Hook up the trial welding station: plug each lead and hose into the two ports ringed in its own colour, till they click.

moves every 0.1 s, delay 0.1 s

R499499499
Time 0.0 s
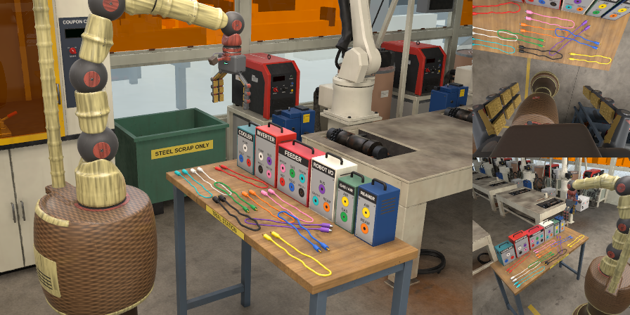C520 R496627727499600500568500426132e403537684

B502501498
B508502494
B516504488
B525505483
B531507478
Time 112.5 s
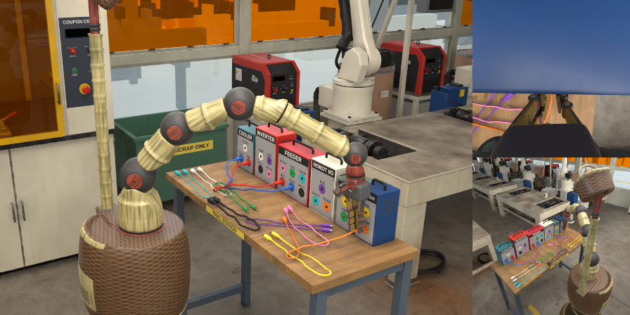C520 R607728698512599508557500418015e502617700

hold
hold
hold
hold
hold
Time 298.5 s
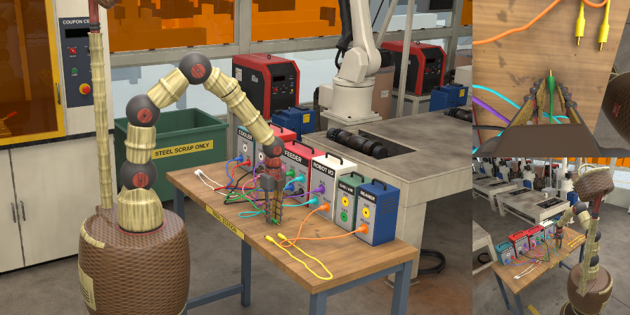C520 R535739739501600499422500438027e465593721

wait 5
R499499500
hold
hold
hold
R499498500500500500473
hold
hold
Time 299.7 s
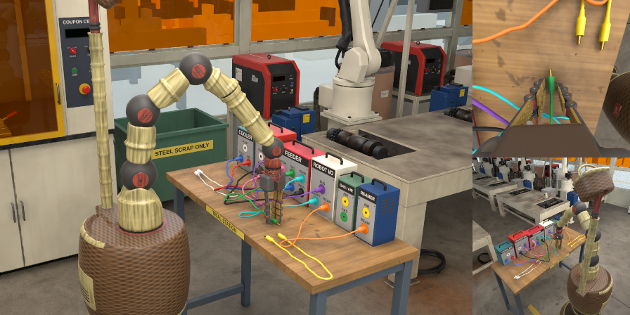C520 R535739739501600499422500438027e465593721

hold
hold
hold
hold
hold
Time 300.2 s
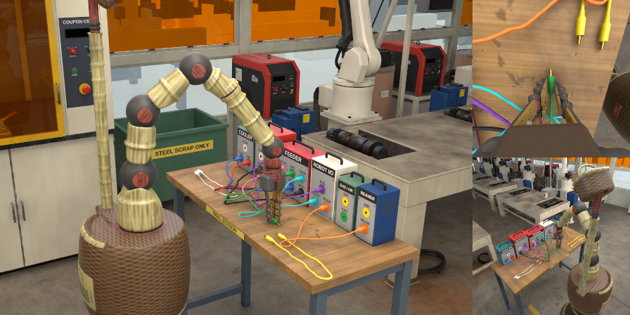C520 R535739739501600499422500438015e465593721

hold
hold
hold
hold
R499492500
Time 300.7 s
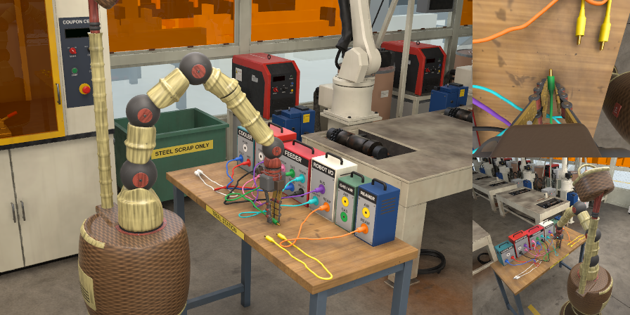C520 R535739739501600499422500438014e465593721

R499481500
R499471500
R498467500
R498474500
R499486500
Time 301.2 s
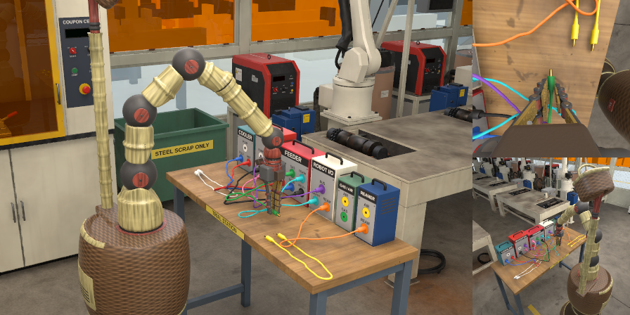C520 R535729740502600499422501438014e459589719

hold
hold
hold
R501495497500497500500
R504491496500494499500
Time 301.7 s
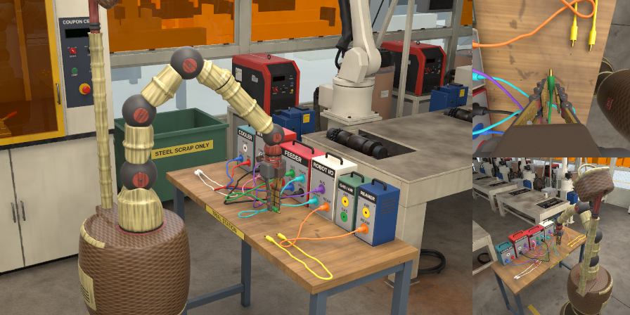C520 R535727740501600499422500438013e458588719

R508487494499491499500
R510484493499488499500
R513480491498485499500
R515477490498482498500
R516477488498480498500
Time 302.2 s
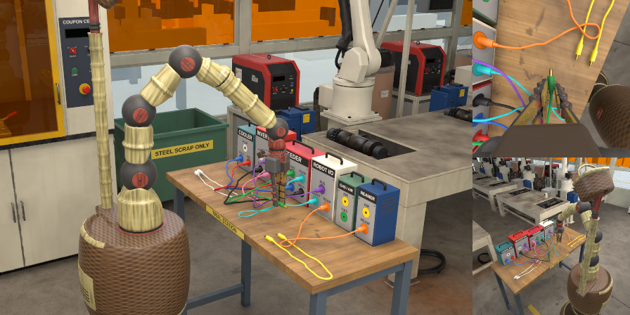C520 R540720736503600497436500423013e457587718

R517477488499480498500
R518478488499481498500
R519481487499481498500
R520484486499480498500
R521487486499480498500
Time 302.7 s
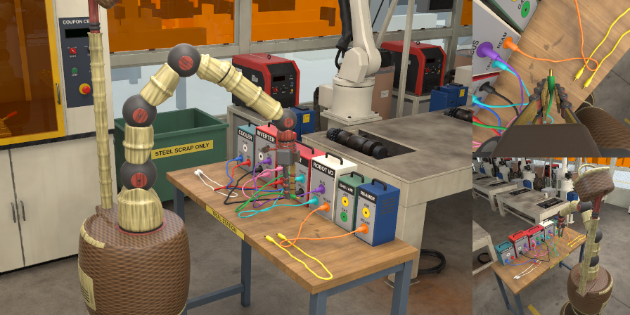C520 R550710730508600498467501406013e456585715

R521492486499481498500
R522496486499481497500
R522501485499480497500
R521504486500480497500
R521509486500480497500
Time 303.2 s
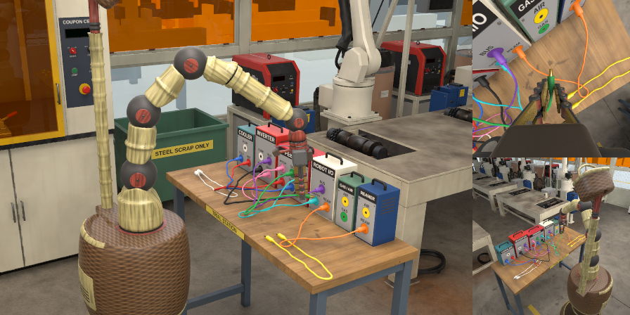C520 R561708723511599500501500400013e461587713

R521512487500480497500
R520516487500481497500
R519518489500481498500
R521520491500482498500
R522523495501483498500
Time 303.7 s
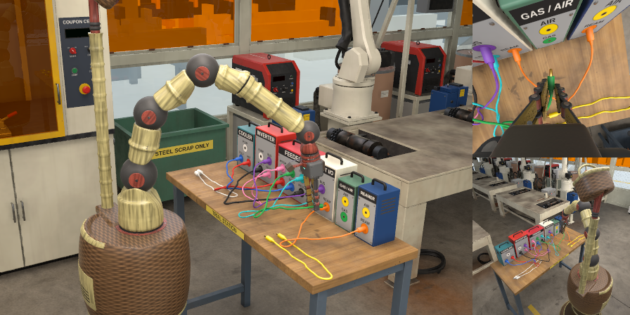C520 R573716716514599506535500406013e471592709

R522523498501486497500
R520521501500489498500
R518516505500493498500
R517512508500496499500
R513507507
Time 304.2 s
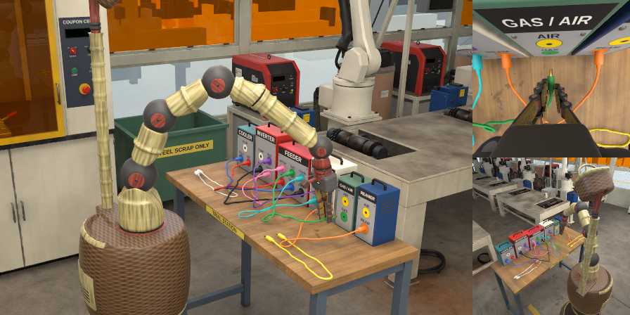C520 R584728716515598510553500415013e484601708

R509503506
R505499504
R503497503
hold
hold
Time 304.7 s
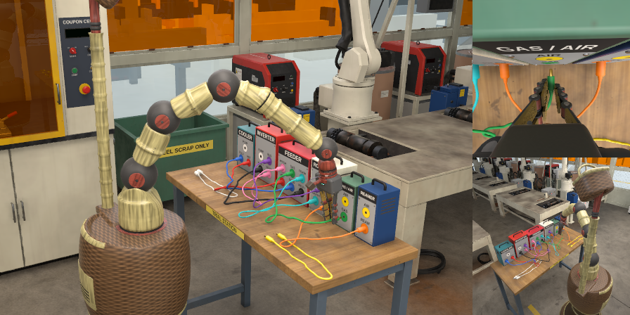C520 R588730719515598510553500415013e488605709

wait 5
R498498500
hold
hold
hold
R502497503500499500500
R506497506500498500500
R509498507
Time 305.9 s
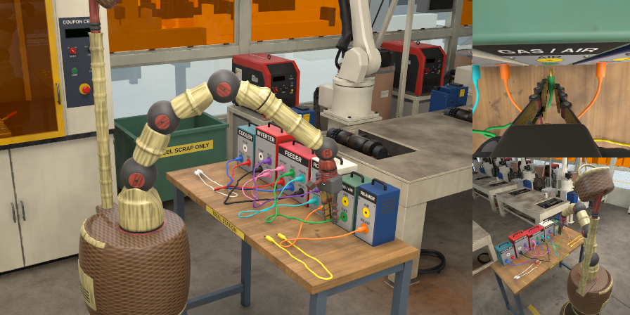C520 R589729719515598510554500416013e488605709

R508499506500499499500
R504498504
hold
hold
R504496503501500498500
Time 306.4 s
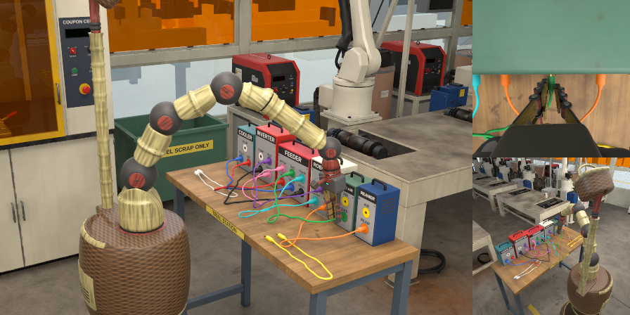C520 R592730721515598510555500416013e491607710

R509495506
R513494507501500497500
R514493507501500496500
R515492507
R512491506
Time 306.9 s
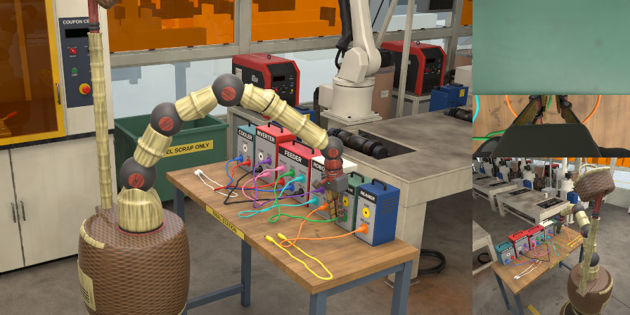C520 R594730723515598510555500417013e493609711

R513491506
hold
hold
R503494502501501498500
R495498499500501500514
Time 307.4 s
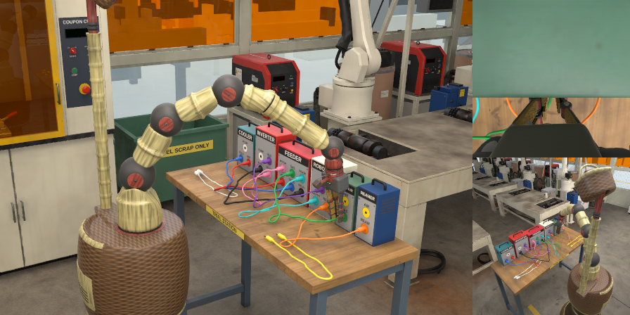C520 R594730723514598510555500417013e494610711

R493498499
hold
hold
R494498499
hold
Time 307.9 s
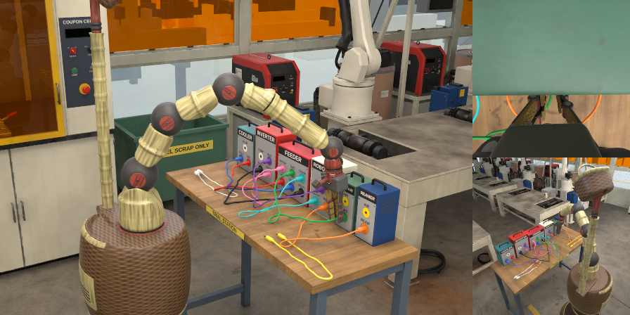C520 R593730723514598509555500416019e492608711

hold
hold
hold
hold
hold
R490478496500498500500
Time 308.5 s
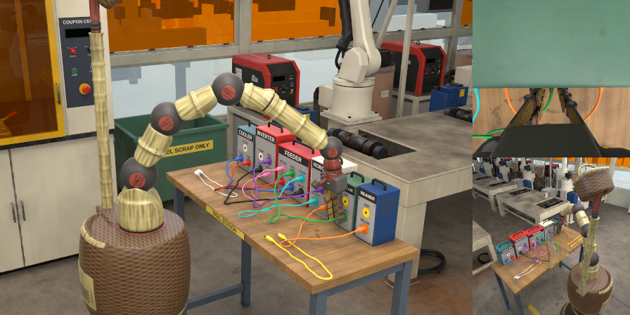C520 R593730722514598510555500416027e492608711

R482460491500496500500
R475457488500490500500
R470474488499484501500
R472489489499481502500
R475496490499480502500
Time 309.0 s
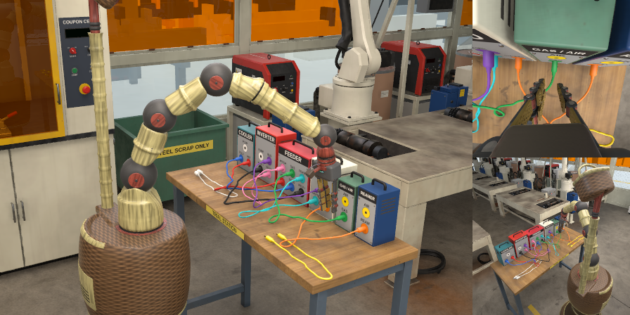C520 R584717718513598511565500424027e482599708

R475498491499480502500
R474498491498480502500
R474496490498481501500
R474497490499481501500
R475497491499481501500
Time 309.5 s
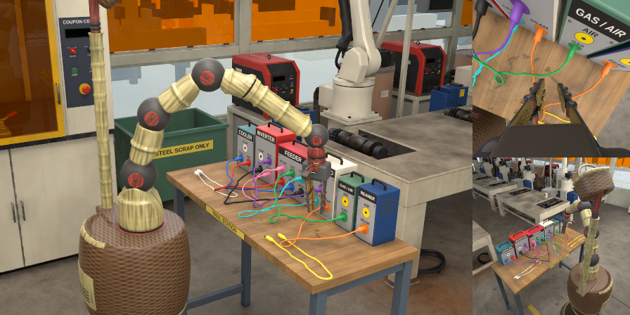C520 R570716712506599513589500454027e474594705

R475498491498480501500
R475498491498480501500
R475498491499480501500
R474498491499481501500
R475497490498481500500
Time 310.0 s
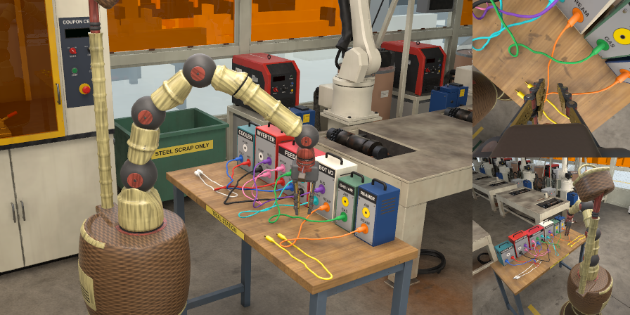C520 R559715708501599512599501484027e469591704

R475497491498481500500
R475497491498480500500
R475498491498480501500
R475498490498481501500
R475497490499481500500
